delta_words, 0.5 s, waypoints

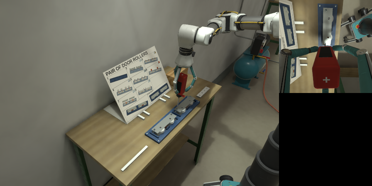R 202 629 877, -1 100 -1, 35 -1 -94, 43, tips 0 -29 199, 26 13 199, -23 13 199. Base. Camera 801, -1 60 80, 100 1 0

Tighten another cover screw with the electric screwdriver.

R up 1 tipaway 0 close 15t501518496i480484493m512491496 B500500500
